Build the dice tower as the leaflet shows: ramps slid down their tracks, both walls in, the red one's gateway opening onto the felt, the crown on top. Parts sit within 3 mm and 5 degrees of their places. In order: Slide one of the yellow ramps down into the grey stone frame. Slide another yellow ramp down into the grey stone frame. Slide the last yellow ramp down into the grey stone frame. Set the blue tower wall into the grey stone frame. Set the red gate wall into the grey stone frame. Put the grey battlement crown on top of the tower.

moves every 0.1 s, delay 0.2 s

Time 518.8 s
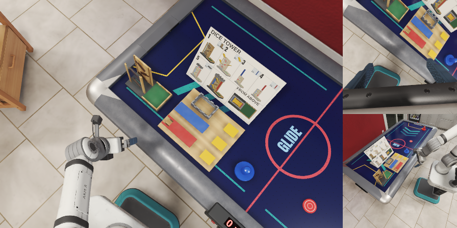C572 R454743304528590534595470499110e450654200

hold
B500500503
B500500510
B500500523
B500500537
R499500500 B500500551
R499500500 B500500564
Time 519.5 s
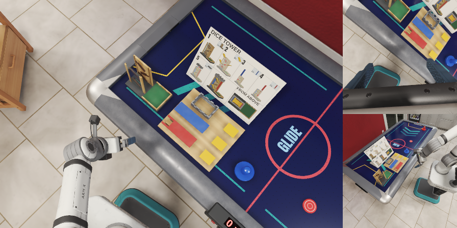C572 R452743305527590535595470502110e450654200

R499500500 B501500577
B501500587
B501500598
B502500607
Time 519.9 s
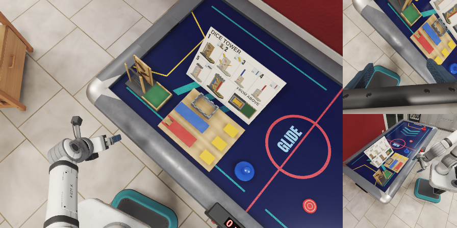C572 R438743305523590538594470514110e449654201

R499500501500499500500 B502500614
B501499618
B500499622
B502501622
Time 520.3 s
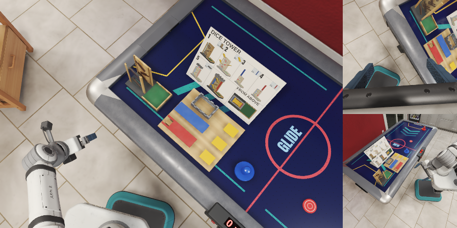C572 R416743303514590542589470534110e449654203

R497502503 B500498616
B497496607
B500501596
B500500588
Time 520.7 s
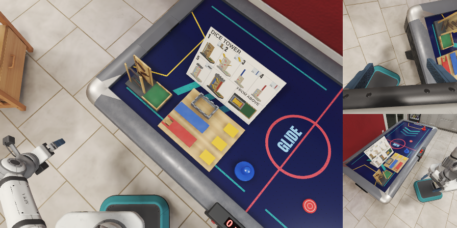C572 R391743293503590544578470555110e448654205

B499497575
B501499566
R498501502 B503500557
R496503504 B500497541
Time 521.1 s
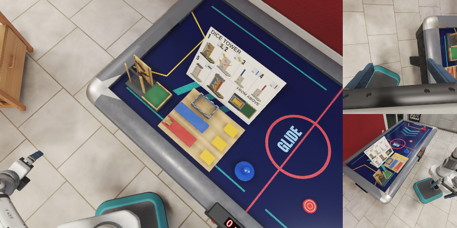C572 R375742281494589545566470568110e447654206

B499496529
R503498498500501500500 B502498516
R497502502 B509498510
R500501503 B519497508
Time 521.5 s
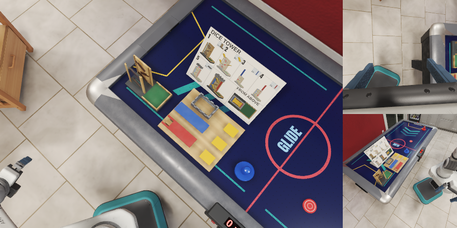C572 R368742277491589544561470574110e445654207

B529498508
B537498510
B543499510
B547499511
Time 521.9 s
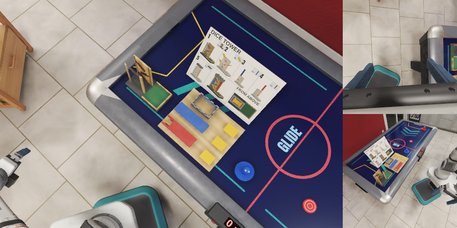C572 R365742287492590544561470573110e443654215

B549500511
B548500511
B543500511
B536501511
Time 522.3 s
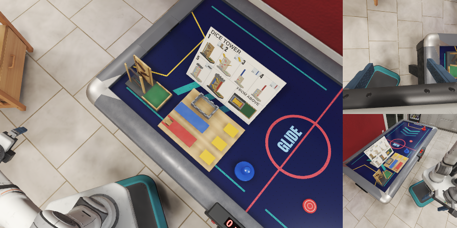C572 R359743306492590543561470573110e437654233

B528501511
B519501511
hold
hold
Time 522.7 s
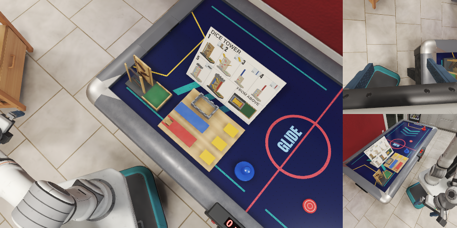C572 R355743319492590543561470573110e433654248

hold
hold
hold
hold
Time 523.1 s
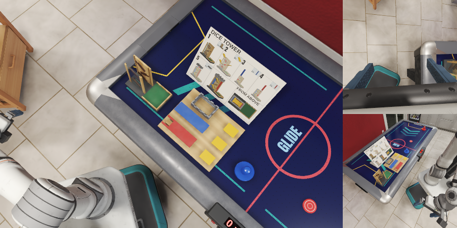C572 R354742319492590544560470574110e432654250

hold
hold
B500500500
R503501502500502500500
R507503505500505500497
